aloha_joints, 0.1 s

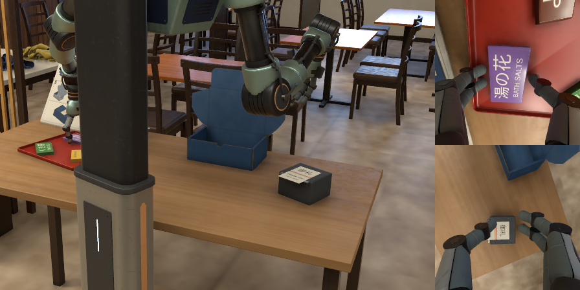R joints 7 7 114 30 -112 15, 447 -182 287, 9 35 -93, 100 -4 8, 33, tips 0 -26 146, 12 25 147, -12 25 147. L joints 0 43 38 56 -55 -33, 277 639 21, 0 0 -100, -99 -13 0, 66, tips 0 42 145, 12 -41 147, -12 -41 146. Torso joints 935. Base. Camera -994 -1011 715, 74 58 -33, 62 -78 3
[0.006, 0.751, 0.670, 0.981, -0.962, -0.575, 0.52, 0.000, 0.042, 0.145, 0.012, -0.041, 0.147, -0.012, -0.041, 0.146, 0.119, 0.124, 1.986, 0.522, -1.959, 0.258, 0.26, 0.000, -0.026, 0.146, 0.012, 0.025, 0.147, -0.012, 0.025, 0.147, 0.935, 0.000, 0.000, 0.000]

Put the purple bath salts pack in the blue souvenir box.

[0.006, 0.751, 0.670, 0.980, -0.962, -0.574, 0.45, 0.000, 0.038, 0.145, 0.012, -0.036, 0.147, -0.012, -0.036, 0.146, 0.119, 0.124, 1.985, 0.522, -1.959, 0.258, 0.27, 0.000, -0.026, 0.146, 0.012, 0.025, 0.147, -0.012, 0.025, 0.147, 0.935, 0.000, 0.000, 0.000]
